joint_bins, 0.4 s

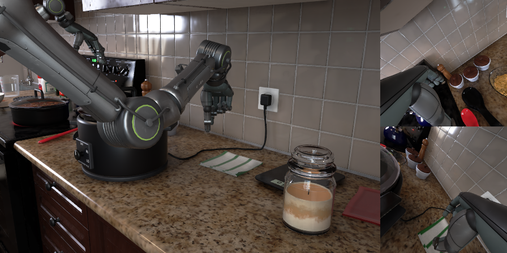R joints 41 8 78 27 -82 -20, 773 -140 140, -1 3 -100, 82 58 2, 38, tips 18 17 148, 18 94 149, 7 52 88, -12 48 79, -26 47 71. L joints 34 52 99 48 -91 16, 688 496 307, 0 0 -100, -100 0 0, 114, tips 18 13 147, 25 -124 148, 5 -124 149, -15 -125 145, -33 -123 122. Torso joints 928. Camera 37 -846 403, 66 71 -26, 73 -68 0

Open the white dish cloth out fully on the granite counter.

135 130 78 111 172 145 86 128 128 128 128 128 128 128 128 128 128 128 128 128 128 128 128 128 128 128 128 128 255 128 128 128 128 128 128 128 128 128 128 128 128 128 128 128 128
